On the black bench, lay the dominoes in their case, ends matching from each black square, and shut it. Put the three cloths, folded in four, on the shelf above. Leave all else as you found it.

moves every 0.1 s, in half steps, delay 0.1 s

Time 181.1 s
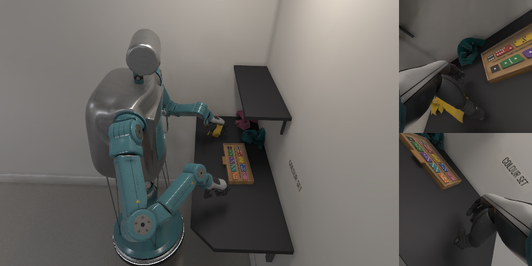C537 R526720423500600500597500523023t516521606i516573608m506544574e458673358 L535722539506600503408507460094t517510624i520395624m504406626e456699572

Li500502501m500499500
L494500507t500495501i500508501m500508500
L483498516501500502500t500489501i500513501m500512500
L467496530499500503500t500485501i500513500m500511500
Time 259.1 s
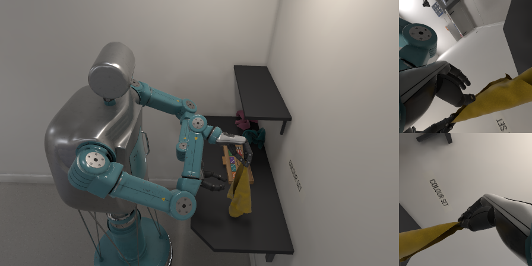C537 R547657412542579454589455504000t514547624i522551626m503550627e489671376 L529685412596511474525506597024t515473625i521434626m504434625e488670520

L500500491508502494500
hold
hold
L503496497t500499500m500501500
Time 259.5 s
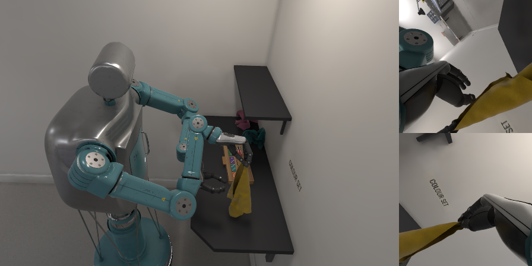C537 R547657412542579454589455504000t514547624i522551626m503550627e489671376 L529685410596509474527500596024t515473625i521434626m504434625e490667517

L507494492
L514492487
L517492484
L519490485
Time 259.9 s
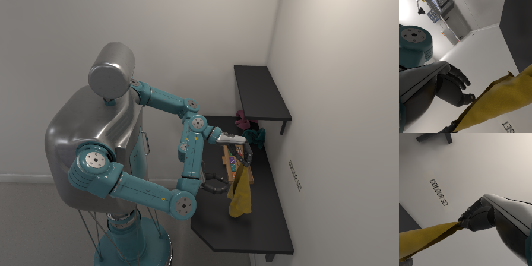C537 R547657412541579454589455504000t514547624i522551626m503550627e489671376 L531684408596509473527500596023t515472625i521434626m504435625e491666516

L520490487
L522494490
L524498494
L525500497
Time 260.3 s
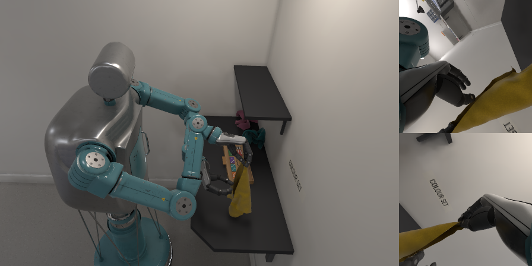C537 R547657412542579454589455504000t514547624i522551626m503550627e489671376 L535683405596509474527500596023t515472625i521434626m504435625e493665513

L524500500e505490498
L527500501
L527502501
L523506503
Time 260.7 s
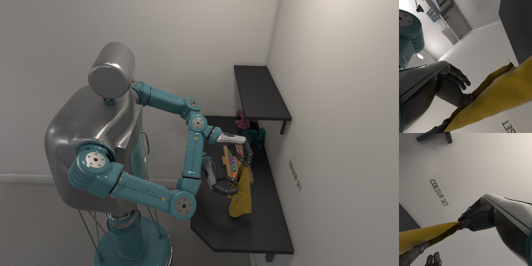C537 R547657412542579454589455504000t514547624i522551626m503550627e489671376 L541683405596509474527500596022t515472625i521434626m504435625e494663512

L518510501
L511516500
L504522498
L500526500
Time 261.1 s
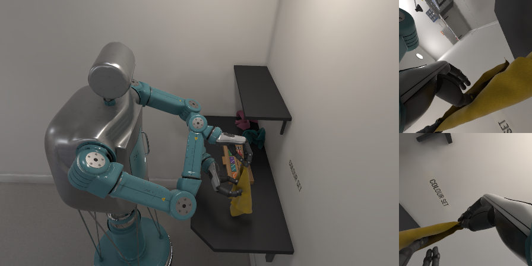C537 R547657412542579454589455504000t514547624i522551626m503550627e489671376 L544685405596509474527500596022t515472625i521434626m504435625e493665511

L500526500
L499526498
L499528498
L499528498
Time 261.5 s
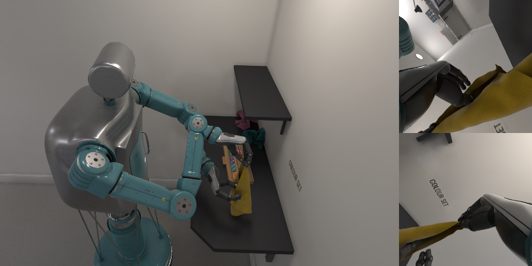C537 R547657412541579454589455504000t514547624i522551626m503550627e489671376 L544691405596509474527500596022t515472625i521434626m504435625e491669510

L499526498
L499526498e493514494
L499526498
L497528499
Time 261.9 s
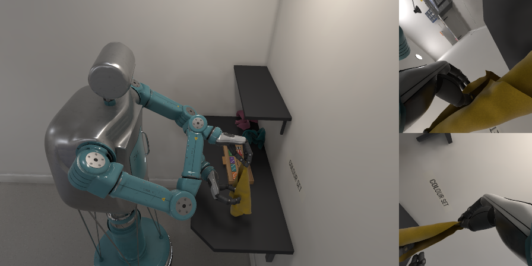C537 R547657412541579454589455504000t514547624i522551626m503550627e489671376 L544697405596509474527500596022t515472625i521434626m504435625e489673509

L497526499
L499526498
L499526498
L497528499
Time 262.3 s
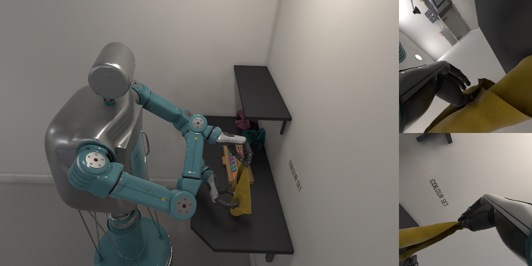C537 R547657412542579454589455504000t514547624i522551626m503550627e489671376 L544703404596509474526500596022t515472625i521434626m504435625e486677508

L497526499
L498522501
L500516500
hold
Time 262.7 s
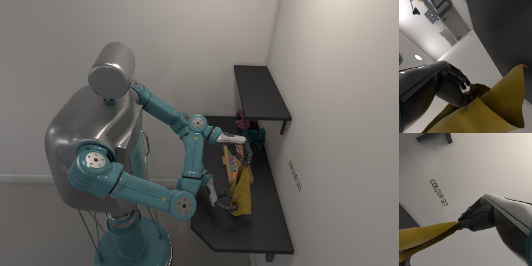C537 R547657412542579454589455504000t514547624i522551626m503550627e489671376 L543708404596509474527500596022t515472625i521434626m504435625e483681507

L500502500
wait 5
Lt500495500i500505500m500504500
Lt500494500i500506500m500505500
Lt500494500i500506500m500505500
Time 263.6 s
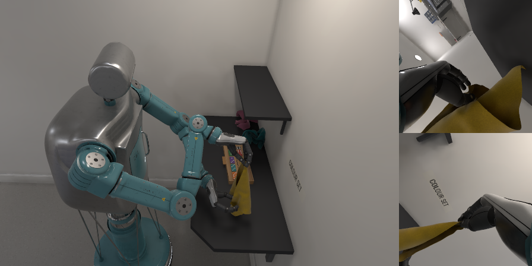C537 R547657412542579454589455504000t514547624i522551626m503550627e489671376 L544708404596509474527500596018t515470625i521436626m504436625e482682506

Lt500495500i500506500m500505500
Lt500495500i500506500m500505500
Lt500495500i500506500m500505500
Lt500495500i500507500m500505500
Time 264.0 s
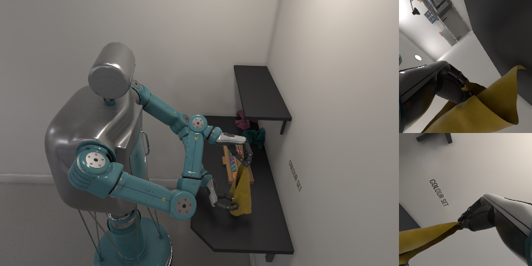C537 R547657412542579454589455504000t514547624i522551626m503550627e489671376 L544708404596509474527500596005t515463625i521444626m504443625e483682506

Lt500494500i500507499m500505500
Lt500494500i500507499m500505500
Lt500493499m500506499
Lt500492499i499506498m500506500
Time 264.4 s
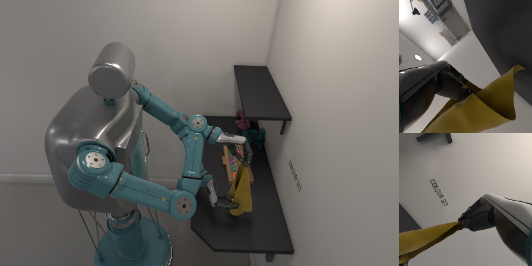C537 R547657412542579454589455504000t514547624i522551626m503550627e489671376 L544708404596509474527500596000t515460626i522448626m504448626e483682506

Lt502484495i498511496m500504498
Lt504468486i497520490m501509494
Lt507453474i495530483m502516490
Lt508453474
